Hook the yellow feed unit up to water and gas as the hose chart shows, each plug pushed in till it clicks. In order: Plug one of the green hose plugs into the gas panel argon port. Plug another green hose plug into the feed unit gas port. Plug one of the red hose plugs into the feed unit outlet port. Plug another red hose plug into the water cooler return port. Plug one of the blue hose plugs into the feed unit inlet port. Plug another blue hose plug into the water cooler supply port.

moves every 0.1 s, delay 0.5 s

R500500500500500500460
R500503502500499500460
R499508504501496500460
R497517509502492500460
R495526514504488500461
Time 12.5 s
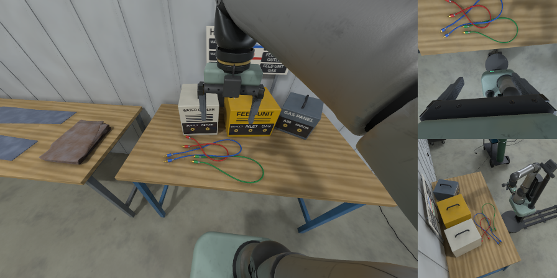C545 R511555319500600500599500489110e535519235

R494534517505485500500
R493537518506484500500
R493537519506483501500
R493537520505483502500
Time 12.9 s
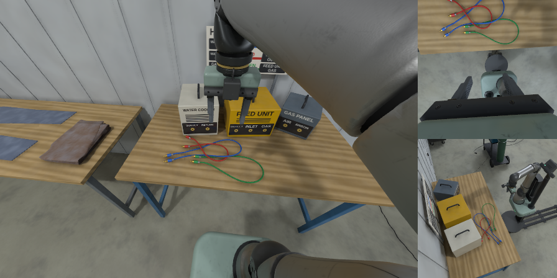C545 R510559321500600501600500496039e535519235

R492538520505483502500
R492538520506483502500
R492537519506483502500
R492537519505483502500
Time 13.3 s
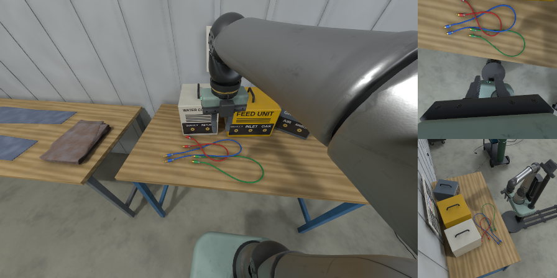C545 R508572328499600508599500516031e536519237

R492537519505483503500
R492538519505483504500
R492538518504483504500
R492537519504483504500
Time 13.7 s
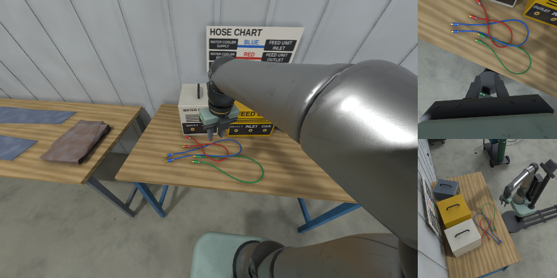C545 R504589337493599515591500541031e536519242

R492537519504483504500
R491537518504483504500
R491537518504483504500
R492537518504484505500
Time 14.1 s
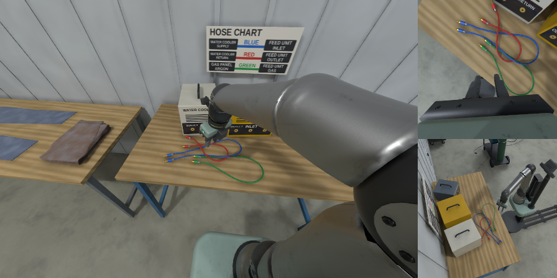C545 R500608346483597518575501566031e536519254

R492536518503484505500
R491535519502483505500
R490533520502482504500
R491530521501482503500
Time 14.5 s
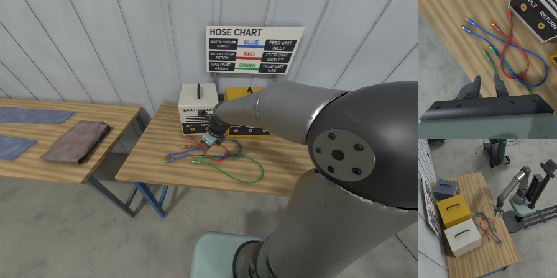C545 R497625354473594518555500583031e535521270

R491524521501484502500
R491518521501486502500
R493512517500490501500
R496507511500493500500
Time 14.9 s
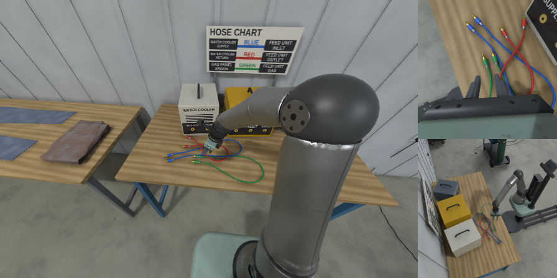C545 R493640362462592512532500595031e538528290

R497503506501496500500
hold
R499500501500500500500
R500500501
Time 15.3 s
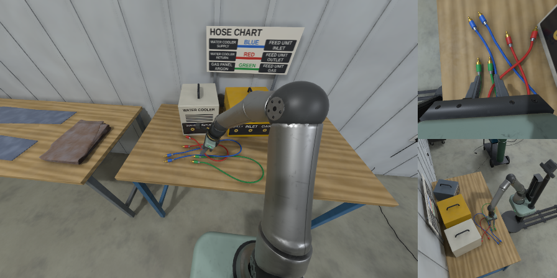C545 R489649371458591504511501599031e540537304

hold
hold
hold
R497506499500500500495
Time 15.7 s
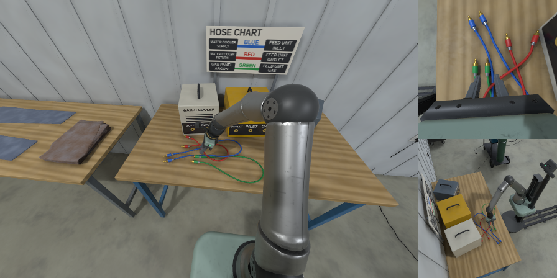C545 R488650373458591503507500600031e540539307

R494512499500501500500
R490519499500503500500
R489523499500503500500
R490522500500502500500
R491518500
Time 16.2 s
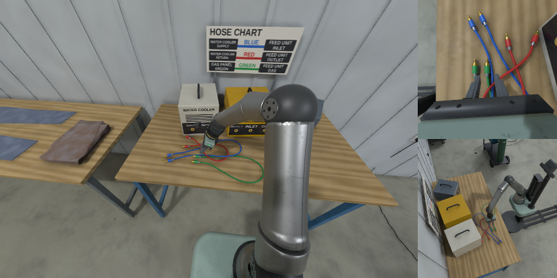C545 R488650373458591503507500600031e540539307

R494514500
R496511501
R497506500
hold
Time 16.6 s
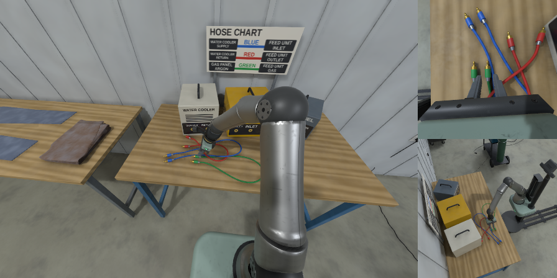C545 R485657373458591504510500599026e538542311

R499501500500500500475
hold
hold
hold
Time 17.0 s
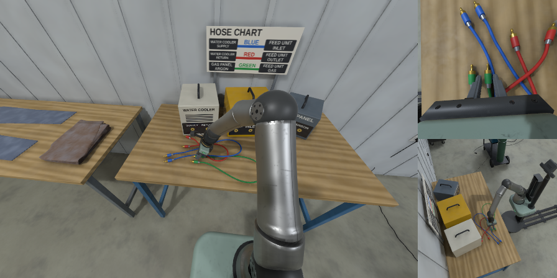C545 R482664373458591504511500599026e537546315

hold
hold
R503495499
R507487499
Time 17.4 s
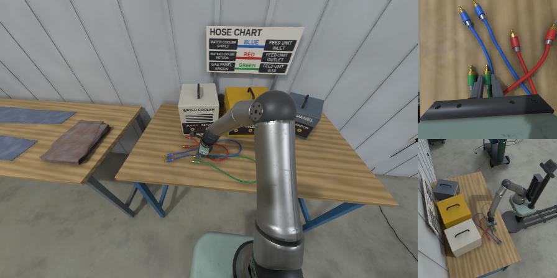C545 R482664373458591505511500599017e536546315

R514475501500505500500
R522466503500511500500
R528465505500515500500
R532471506500517500500
R538480508499518500500
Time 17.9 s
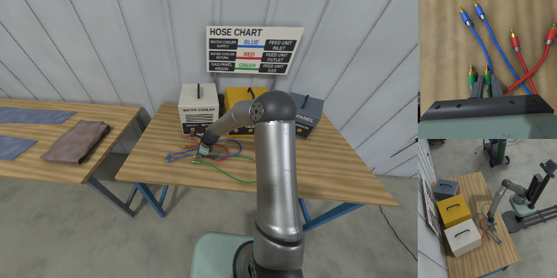C545 R482663373458591505511500599017e537545314

R543487509499518500500
R547494509500518500500
R550498510501519500500
R552501510500519500500
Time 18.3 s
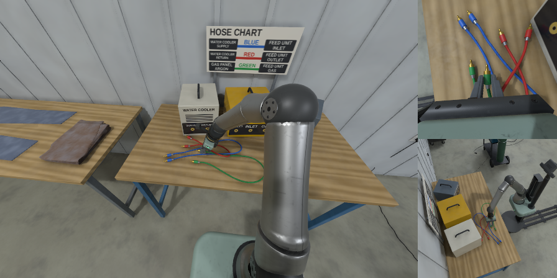C545 R491650374459591511525500597017e540537305

R553501510500518500500
R553500510500518499500
R552500510500519499500
R552501510500519500500
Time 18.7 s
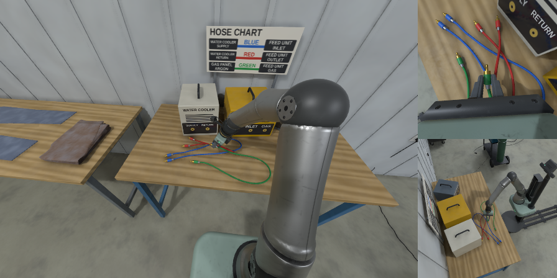C545 R512644378464591523554500584017e545532296

R553502509500518500500
R554501509500518500500e506503504
R553500509500518499500
R552501509500519499500
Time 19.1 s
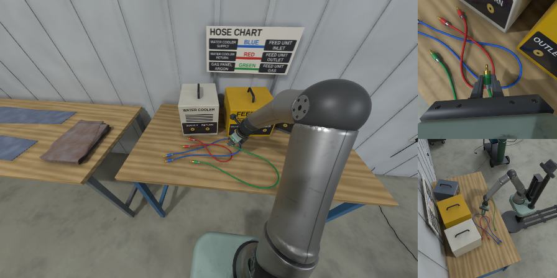C545 R532644382471591531573500569017e549532295

R553501509500519500500
R553501509500518500500
R553501509500518499500
R553501508500519499500
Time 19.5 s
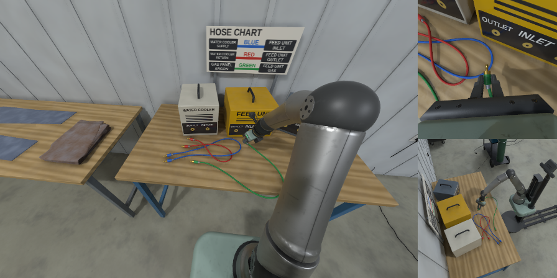C545 R556645386480591538589500545017e553533296

R553500508500519500500
R553500508501518500500
R553501508501518499500
R553502509500518499500
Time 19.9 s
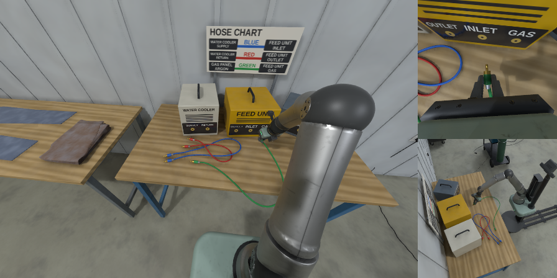C545 R579645389492591541598500519017e557536300

R552502511500518500500
R551504513500519500500
R549507516500518500500
R542509519501516499500
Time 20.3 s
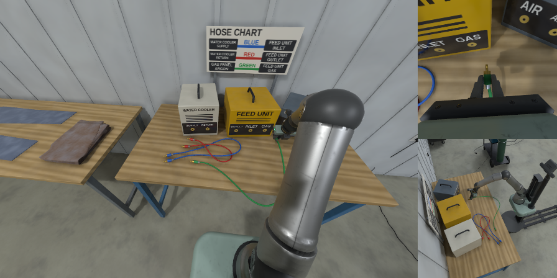C545 R606646393505591542599500487017e562543307

R535510519501513499500
R524508516500509499500
R515506511500506500500
R507502505
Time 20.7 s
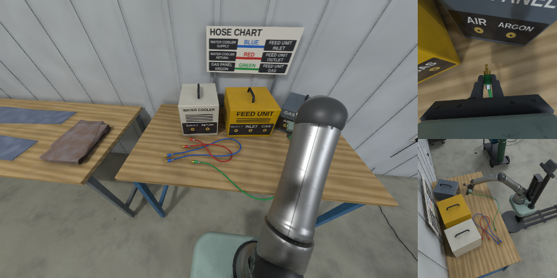C545 R626647397515591539593500463017e565550314

R503500502
R501500501e497503503
R500500500500501500500e496502503
hold
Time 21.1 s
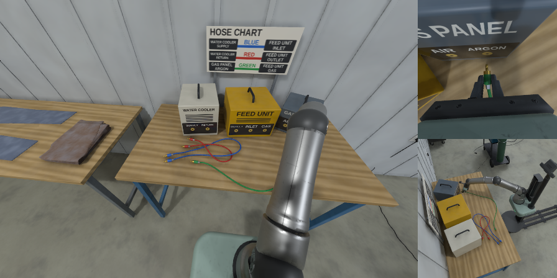C545 R642651405523591535584500445017e570565323

R500500500
hold
hold
hold
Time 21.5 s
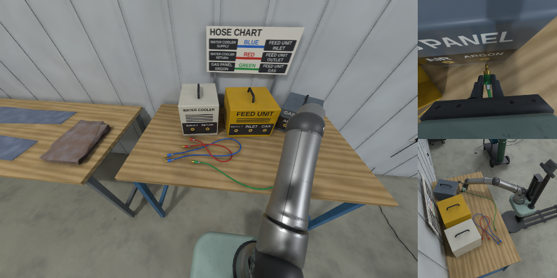C545 R644651407524591535582500443017e571568325

R501499504
R502499507500499500500
R503500507
R504500507
R504500506
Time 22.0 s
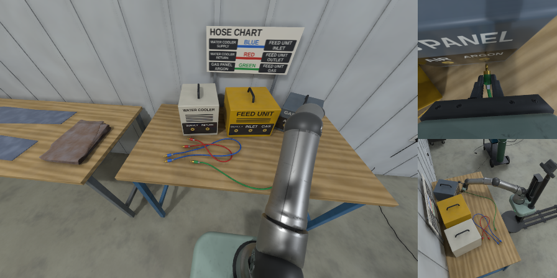C545 R644652407524591534582500442017e570568325

R504500506
R504500506
R505500507
R506500508501500499500
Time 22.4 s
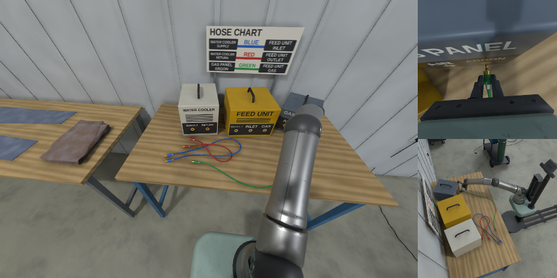C545 R644651409524591535582500443017e571570326

R506500508
R507499509
R507499510
R506499508
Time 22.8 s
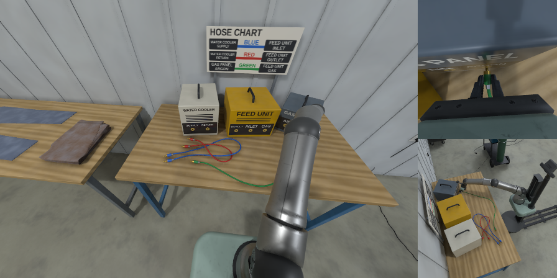C545 R646651412523591534582500443017e573574327

hold
hold
R503499505
R502499502
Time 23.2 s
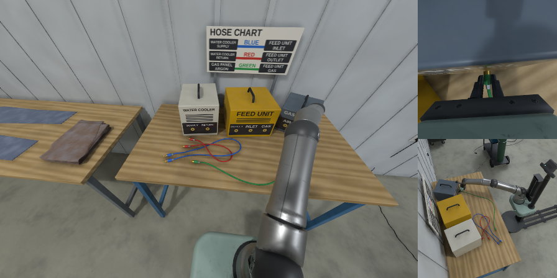C545 R647651413523592533582500443017e575577328

R500499500
R499499498
hold
hold
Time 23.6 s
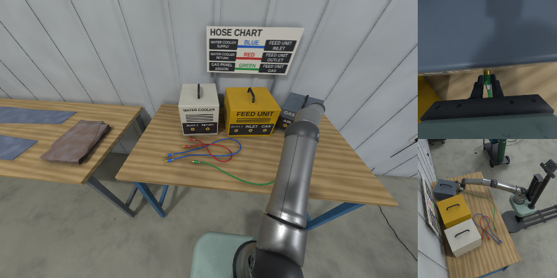C545 R647651413523592533582500443017e576578328

R499500498499500500514
hold
hold
hold
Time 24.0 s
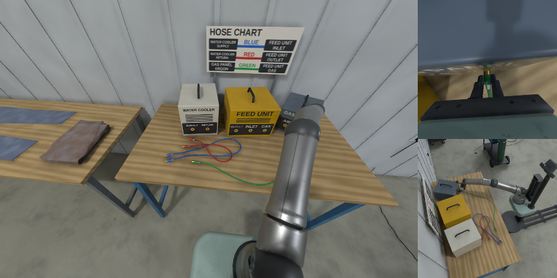C545 R647651413524590535582500443017e574575327

hold
hold
R498493497
R494487494
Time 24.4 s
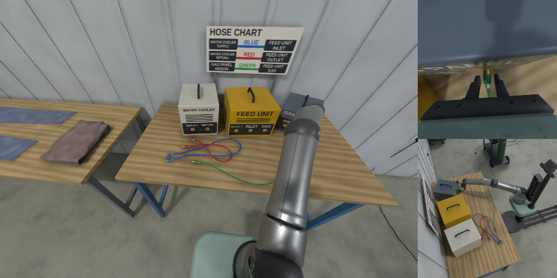C545 R647651413524591534582500443031e574575328

R483482487501495500500
R472482482500490500500
R463486479500486500500
R455494480500483500500
R451498481499482500500
R450499484499482500500
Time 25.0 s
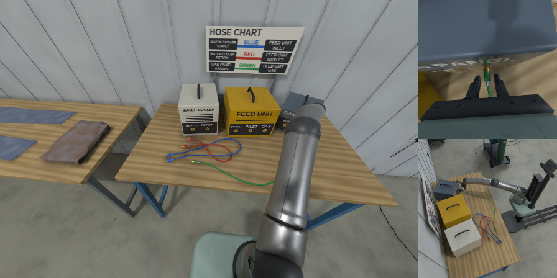C545 R645648411524591535583500444031e571568325

R450501486499482501500
R450501486500482501500
R449500487500481501500
R448500487499481500500e490485484
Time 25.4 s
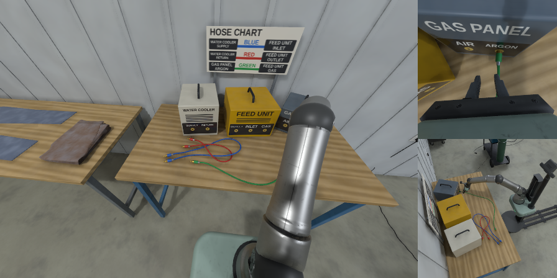C545 R627643402516590540593500464031e564550314

R449501487499482500500e489487486
R448501487500482501500e491488486
R450501487500482501500
R449501487500482500500
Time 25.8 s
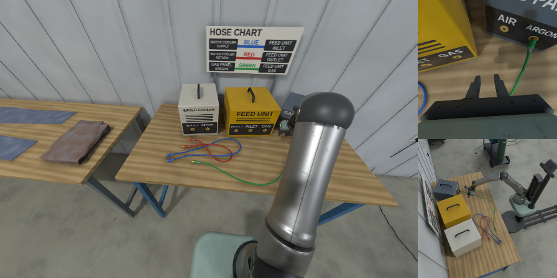C545 R605643396504590543600500491031e561541305

R449501486500481500500
R449501486499482501500
R449501486499482501500
R449501486500481500500
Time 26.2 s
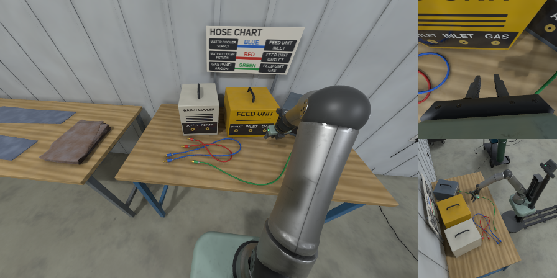C545 R582643390492590542598500519031e556535299

R450500486500482500500
R449501486500482500500
R449501485500482500500
R450500485500482501500
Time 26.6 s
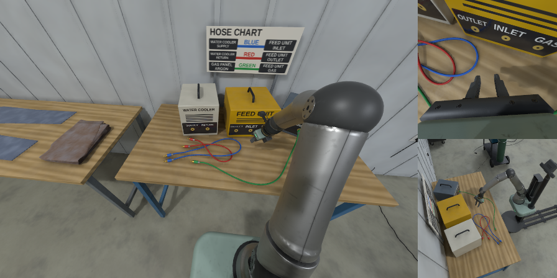C545 R562644385482591538591500542031e554533295

R450501485499481501500
R450501486499481500500
R450501486500482500500
R452503485500482500500
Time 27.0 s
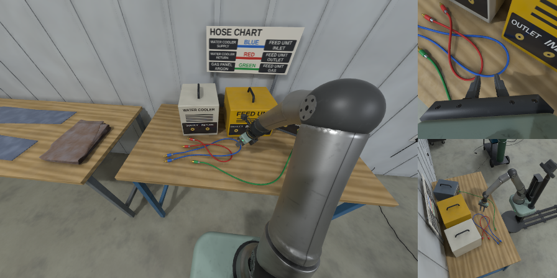C545 R537644378471591531573499569031e549530292

R454505486500482500500
R458507487500482500500
R464509488500484501500
R471509490500486501500e491507512
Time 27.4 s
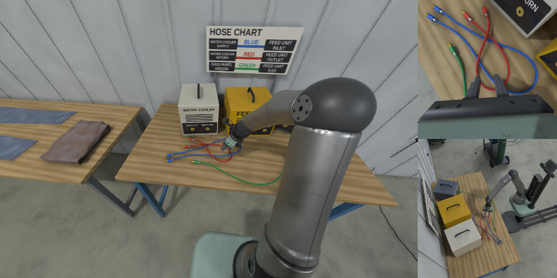C545 R517644372464591522553500585031e546530293

R481507493500490500500
R488505496500494500500
R495503499500497500500
R498502500500498500500
